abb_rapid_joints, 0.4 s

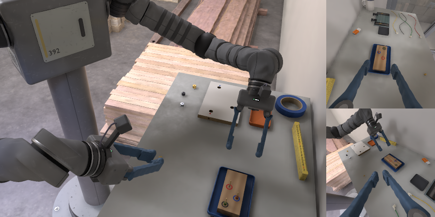R joints 73 35 -61 82 -92 82 -72, 618 -40 222, 3 80 -60, 100 -4 0, 13. L joints 49 41 -32 83 -125 90 -65, 673 242 118, 36 -59 -72, -86 -51 -1, 67. Camera 960 -283 739, -59 47 -65, 62 79 0
T_ROB_R: MoveAbsJ [72.9,34.6,-60.8,81.6,-92.2,82.1,-72.2], vmax, fine, tool0;
T_ROB_R: g_MoveTo 13.4;
T_ROB_L: MoveAbsJ [49.3,41.0,-31.8,82.5,-125.5,90.5,-65.4], vmax, fine, tool0;
T_ROB_L: g_MoveTo 66.8;

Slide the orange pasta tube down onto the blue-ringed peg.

T_ROB_R: MoveAbsJ [73.0,34.6,-60.8,81.6,-92.2,82.1,-72.2], vmax, fine, tool0;
T_ROB_L: MoveAbsJ [49.8,41.7,-31.6,82.9,-125.0,91.5,-65.5], vmax, fine, tool0;
